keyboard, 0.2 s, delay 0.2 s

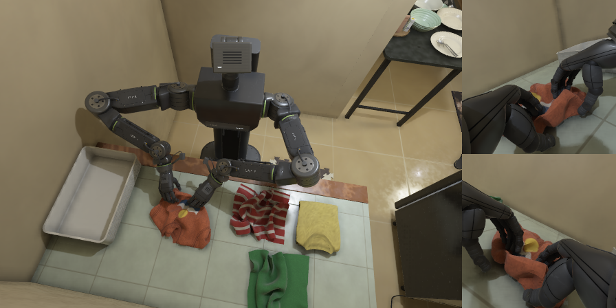R -199 1020 341, 33 91 -24, -10 -22 -97, 43, tips 12 11 104, 18 67 105, 3 67 105, -11 66 102, -24 65 93. L -133 1017 331, -50 87 2, 42 22 88, 42, tips 13 -12 105, 18 -67 105, 4 -66 105, -11 -64 102, -24 -66 93. Base. Camera 1909, 2 89 46, 100 -2 0

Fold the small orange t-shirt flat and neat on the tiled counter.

R> r7 w1 i1 e1 x1 L> r6 i1
